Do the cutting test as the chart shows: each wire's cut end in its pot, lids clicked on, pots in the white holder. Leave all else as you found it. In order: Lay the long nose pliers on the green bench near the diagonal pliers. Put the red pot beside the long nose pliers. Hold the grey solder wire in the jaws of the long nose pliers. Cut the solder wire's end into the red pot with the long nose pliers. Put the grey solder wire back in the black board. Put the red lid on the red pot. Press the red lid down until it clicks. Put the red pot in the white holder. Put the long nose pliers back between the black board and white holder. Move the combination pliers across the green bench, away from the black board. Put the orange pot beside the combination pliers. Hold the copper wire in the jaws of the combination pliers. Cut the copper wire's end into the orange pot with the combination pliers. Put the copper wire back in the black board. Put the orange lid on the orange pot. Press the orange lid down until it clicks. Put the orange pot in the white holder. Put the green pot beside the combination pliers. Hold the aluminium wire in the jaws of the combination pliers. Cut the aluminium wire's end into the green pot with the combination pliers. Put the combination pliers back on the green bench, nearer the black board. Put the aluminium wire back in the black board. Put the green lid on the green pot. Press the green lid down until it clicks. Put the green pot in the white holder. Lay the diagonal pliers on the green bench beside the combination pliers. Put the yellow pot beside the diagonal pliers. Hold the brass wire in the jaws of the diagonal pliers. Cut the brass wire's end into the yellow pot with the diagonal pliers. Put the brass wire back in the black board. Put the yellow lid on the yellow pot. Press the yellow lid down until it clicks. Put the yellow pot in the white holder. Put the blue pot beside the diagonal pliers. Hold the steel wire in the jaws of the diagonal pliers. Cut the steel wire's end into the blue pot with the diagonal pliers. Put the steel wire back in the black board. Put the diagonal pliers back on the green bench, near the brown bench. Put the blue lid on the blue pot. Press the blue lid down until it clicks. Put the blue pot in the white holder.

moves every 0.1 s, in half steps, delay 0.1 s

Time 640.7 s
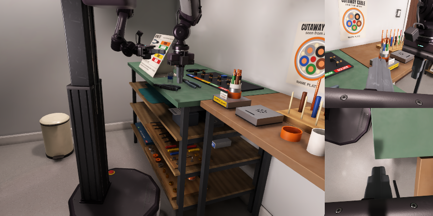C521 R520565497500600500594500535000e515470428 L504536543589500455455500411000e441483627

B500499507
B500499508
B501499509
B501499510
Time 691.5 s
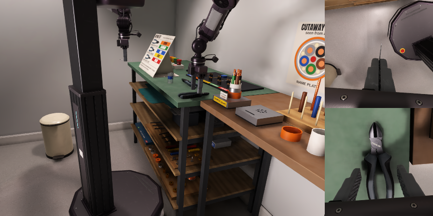C521 R542578517500600500533500406058e552475450 L445557596500600500512500401001e381457622

R435452455500472500500
R426468448500468500500
R425474443498466501500
R434478436498466501500
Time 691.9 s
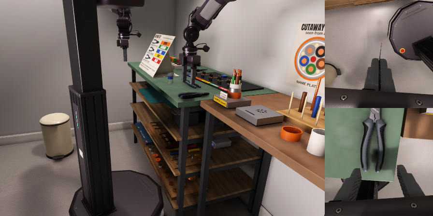C521 R529567508500600501550500413058e551470441 L444557595500600500512500401001e381457622

R449482425500466500500
R464486415500466500500
R479490408500466500500
R486492404500468500500
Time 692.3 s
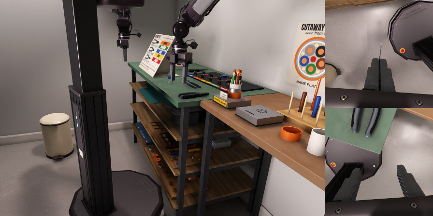C521 R518562492500600500571500430058e546463428 L444557596500600500512500401001e381458622

R489492404500468500500
R490492411500466500500
R492494420500464500500
R493496443500472500500
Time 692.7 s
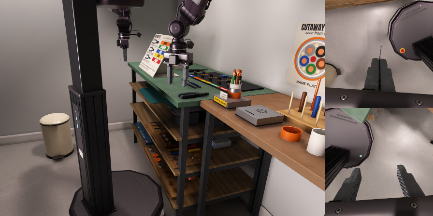C521 R515561471500600500586500449058e535446412 L444556595500600500512500401001e381458622

R496498474
hold
hold
hold
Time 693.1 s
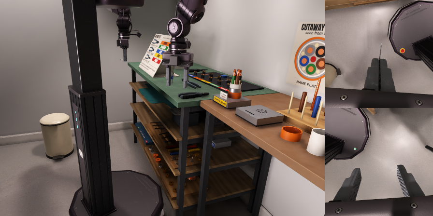C521 R515560464500600500592500460058e530438408 L444557595500600500512500401001e381458622

hold
hold
R496500498
hold
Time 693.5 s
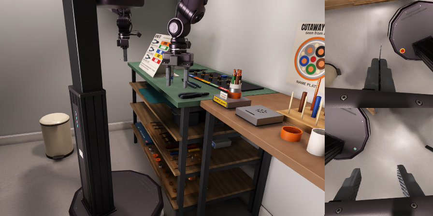C521 R515560464500600500592500460058e530439408 L445557595500600500512500401001e381458622

hold
hold
B500500498
B499502492
B499503483
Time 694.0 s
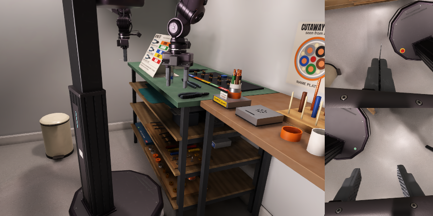C521 R515560464500600500592500460058e530439408 L445557595500600500512500401001e381458622

B499505474
B499507466
B498509458
B497510451
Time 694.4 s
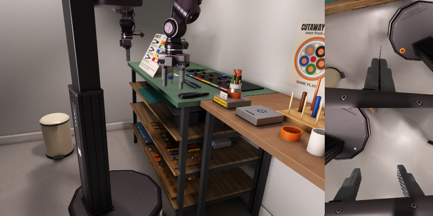C521 R510560460500600500588500453058e521439403 L450556596500600500505500400001e388458628

B497511444
B498512438
B498513432
B497514428
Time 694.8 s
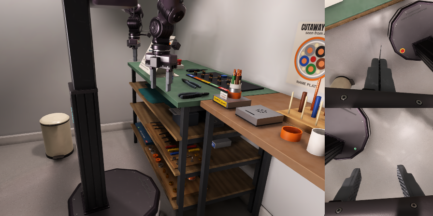C521 R497560452500600500579500439058e499439394 L461556597501600500488500401001e406458638

B496515425
B497516423
B497516420
B497516419
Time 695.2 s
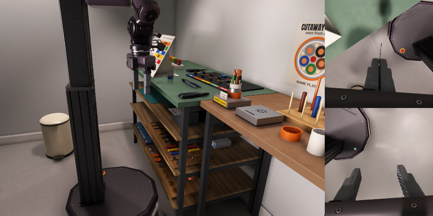C521 R479560445500600500563500422058e467439388 L477557594501600500465500406001e433458647

B497516420
B497516422
B497515424
B497514427
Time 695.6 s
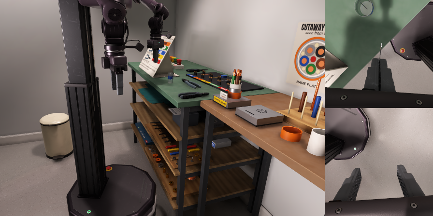C521 R458560442500600500542500409058e433439391 L493557587500600500443500418001e463458650

B497513431
B497513436
B497512442
B498510448
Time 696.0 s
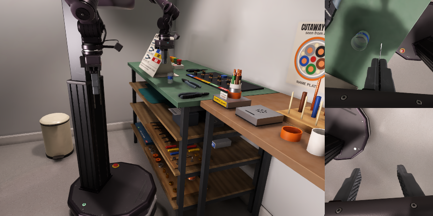C521 R439560444500600500522500402058e404439399 L505557578500600500427500432001e489458646

B498508456
B498507463
B498506471
B499504480
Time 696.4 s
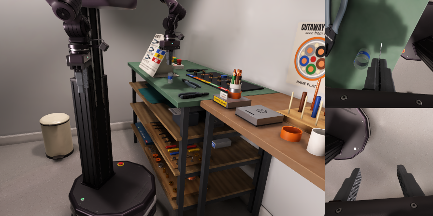C521 R428560448500600500508500400058e386439408 L511557571500600500418500443001e505458640

B500502489
hold
hold
hold
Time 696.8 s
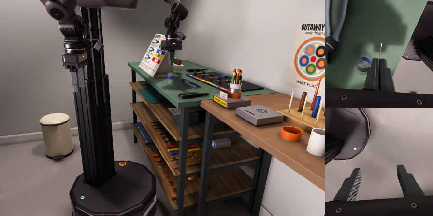C521 R425560449500600500503500400058e381439411 L513557569500600500416500446001e510458638

hold
hold
hold
L513500518500484500500
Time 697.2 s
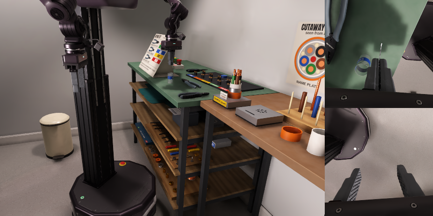C521 R425560449500600500504500400058e381439411 L513557569500600500416500446001e510458638

L526502536500470500500
L535506549500464500500
L541506557500464500500
L545506562500464500500
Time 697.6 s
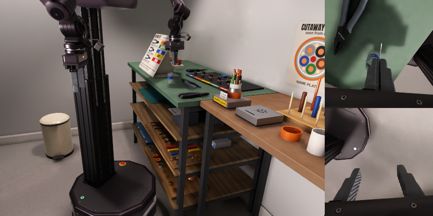C521 R425560449500600500504500400058e381439411 L519558577500600500430500429001e509450640

L545506562500464500500
L547504560499464498500
L548504562499466498500
L546506563500466500500
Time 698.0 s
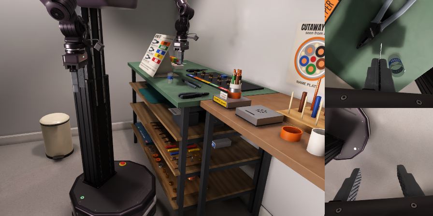C521 R425560449500600500504500400058e381439411 L530559591501600500452500412001e509438641

L544506563500464500500
L545504562500464500500
L545504562500464500500
L545506562500464500500
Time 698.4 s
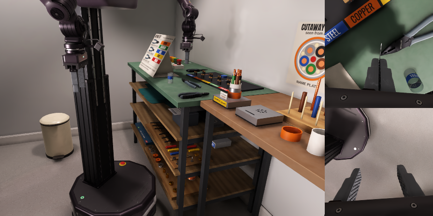C521 R425560449500600500504500400058e381439411 L541560605500600500477500403001e508433640

L545506562500466500500
L545506559500466500500
L545506559502464499500
L544504560502464499500
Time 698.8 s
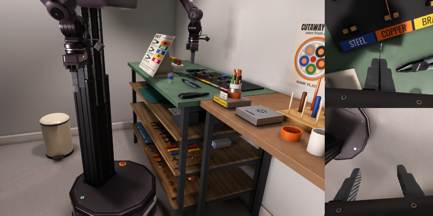C521 R425560449500600500504500400058e381439411 L551562618500600500504500400001e508434641

L541504557500466500500
L534504545500466500500
L524502534500466500500
L511500519502480499500
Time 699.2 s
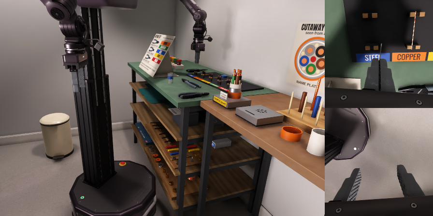C521 R425560449500600500504500400058e381439411 L560563630500600500531500405001e509439641

L501498504502494499500
hold
hold
hold
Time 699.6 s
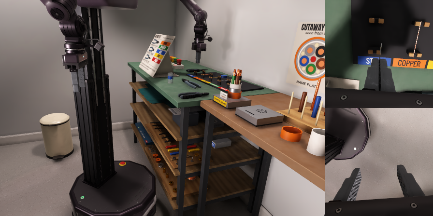C521 R425560449500600500504500400058e381439411 L561563631500600500537500407001e509440641

hold
L510524512500498500500
L521550521
L518558518499498498500
L510552512499498498500
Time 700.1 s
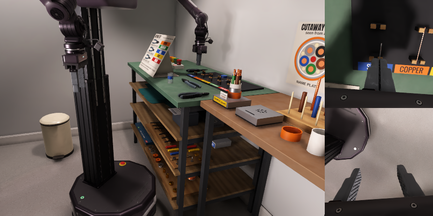C521 R425560449500600500504500400058e381439411 L563569633500600500538500407001e509448640

L505546506500498500500
L500538500
L497522500
hold
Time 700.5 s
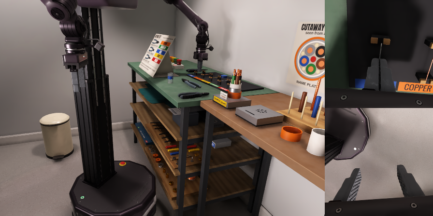C521 R425560449500600500504500400058e381439411 L565580635500600499539500408001e510460637

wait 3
L497498500500500500540
L497498500500500500540
L499498498500500500540
L499498498500500500540
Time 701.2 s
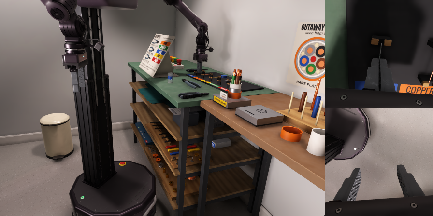C521 R425560449500600500504500400058e381439411 L565581635500600500539500408001e510460637

L497498500500500500540
L497498500500500500540
hold
hold
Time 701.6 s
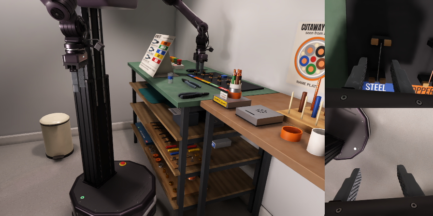C521 R425560449500600500504500400058e381439411 L565581635499600500539500408040e510461637

hold
hold
hold
hold
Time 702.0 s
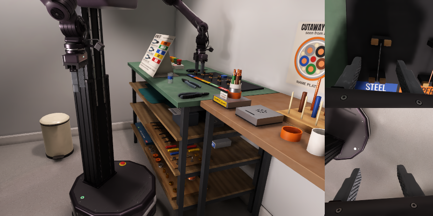C521 R425560449500600500504500400058e381439411 L565581635499600500539500408056e510461637

L497492500
L497466500
L497438500
L497420500
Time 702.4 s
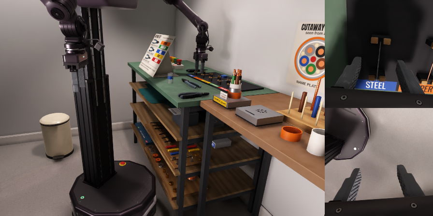C521 R425560449500600500504500400058e381439411 L565578635500600500539500408056e510458638

L497420500
L497450500
L496484498
hold
